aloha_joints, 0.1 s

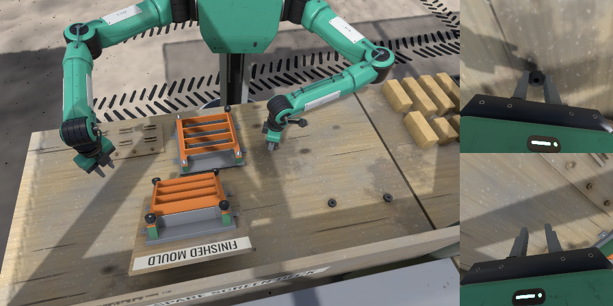R joints 97 48 -101 63 -83 86 -41, 720 -457 117, 0 0 -100, -83 56 0, 31. L joints 88 34 -98 103 86 -82 -36, 565 125 40, 0 0 -100, 97 -26 0, 27. Torso joints 597. Base. Camera 1188 -58 953, -54 2 -84, 1 100 1
[1.543, 0.600, -1.710, 1.801, 1.508, -1.426, -0.621, 0.24, 1.691, 0.834, -1.764, 1.104, -1.450, 1.505, -0.712, 0.28, 0.597, 0.000, 0.000, 0.000]

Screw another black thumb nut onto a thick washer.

[1.596, 0.553, -1.700, 1.816, 1.559, -1.454, -0.384, 0.00, 1.695, 0.834, -1.763, 1.103, -1.449, 1.510, -0.712, 0.28, 0.594, 0.000, 0.000, 0.000]
